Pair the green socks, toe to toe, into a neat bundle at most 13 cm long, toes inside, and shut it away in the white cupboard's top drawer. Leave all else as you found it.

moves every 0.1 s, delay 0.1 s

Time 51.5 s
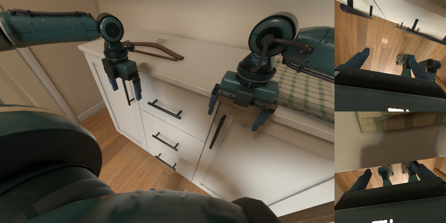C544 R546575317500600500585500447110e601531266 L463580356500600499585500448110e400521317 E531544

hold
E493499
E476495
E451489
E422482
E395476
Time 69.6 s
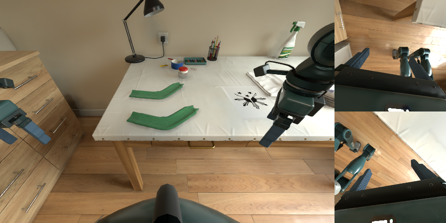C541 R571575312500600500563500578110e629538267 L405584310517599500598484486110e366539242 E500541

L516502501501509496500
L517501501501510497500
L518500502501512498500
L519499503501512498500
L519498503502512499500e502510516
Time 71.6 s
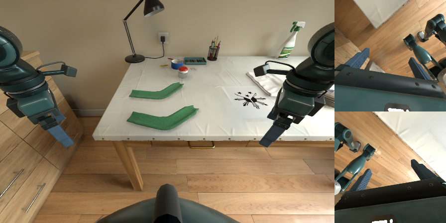C541 R571574312500600500563500578110e629537267 L431575313502600499563498423110e372540268 E500541

L500498500501502502500e501498502
Le501497501
hold
hold
hold
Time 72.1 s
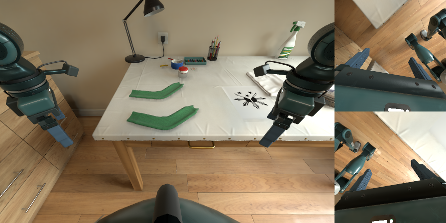C541 R571574312500600500563500578110e629537267 L431574313500600500562500421110e372538269 E500541

B501500500
B508500500
B521499500
B535498500
L501501502 B547497500
B555496500
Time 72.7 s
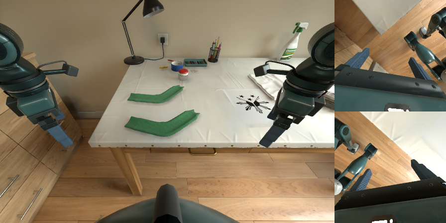C541 R571574312500600500563500578110e629537265 L431574313500600500562500421110e372538267 E500541

B560496499
B562496499
B560496500
B555497500
B546497500
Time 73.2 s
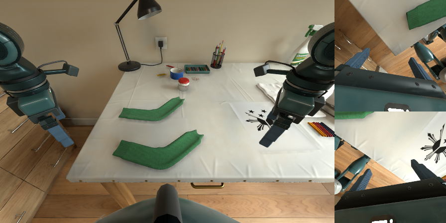C541 R571574312500600500563500578110e629537264 L431574313500600500562500421110e372538266 E500541

B534498500
B521498500
hold
hold
hold
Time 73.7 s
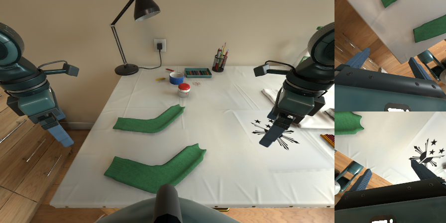C541 R571574312500600500563500578110e629537267 L431574313500600500562500421110e372538269 E500541

hold
hold
hold
R490503509500496500460 L503503506500501500460
R480506520500491500460 L506506513500502500460
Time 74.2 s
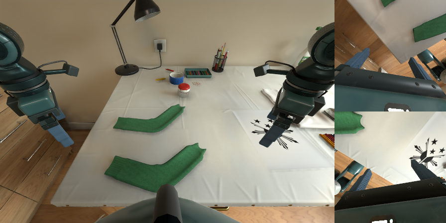C541 R570574313500600500562500578110e629537267 L431574314500600500562500421110e372538269 E500541

R471509530500487500460 L508509519500504500460
R466511534500484500460 L511509522500505500460
R463512536500483500460 L512511525500505500460
R463512537501483500460 L513512527500505500460
R462511538501483500467 L513512528500505500500
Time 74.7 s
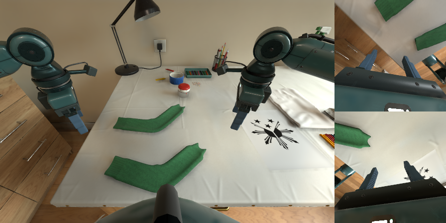C541 R554580329500600499539501592069e618537286 L437580325500600500555500417066e377538278 E500541

R462511538501483500500e461500534 L513512528501505500500
R463511537501483500500e460500530 L513512528501505500500
R463511537501482501500e460501526 L513512528500505500500
R463512538501482501500 L513512528500505500500
R463512538501483500500 L513512528501505500500
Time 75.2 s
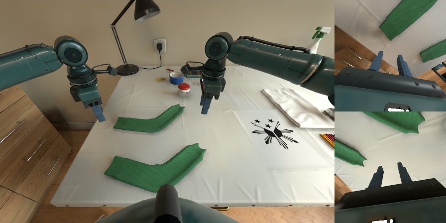C541 R532586352500600499505501600040e592538306 L445587342500600499546500411040e388541293 E500541

R463511537501483500500 L513512528501505500500
R463511537501483500500 L513511527500505500500
R464511537502483500500e469504508 L512511525500505500500e519500516
R466511536502484500500e438503508 L511510522501504500500
R469508532501486499500 L510507519501504500500
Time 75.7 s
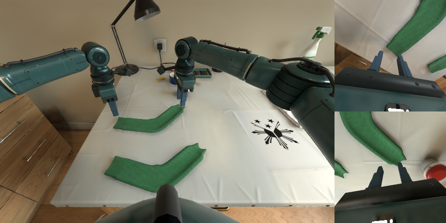C541 R515592369499600500477500597040e570541313 L450593354500600499539499408040e397542300 E500541

R474508524500489500500 L507506515501503500500
R489504514501494500500 L503503507
R497501505
L500500500500500500500
hold
